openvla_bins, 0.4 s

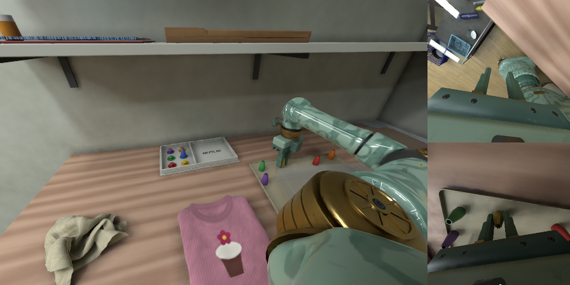R 263 79 647, -1 86 51, 84 -27 46, 21. L -330 315 39, 0 85 52, 77 -33 55, 34. Base. Head -60 31. Camera 424, 0 -86 -52

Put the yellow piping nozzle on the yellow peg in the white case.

113 86 104 128 128 128 30 128 128 128 128 128 128 79 128 128 128 128 128
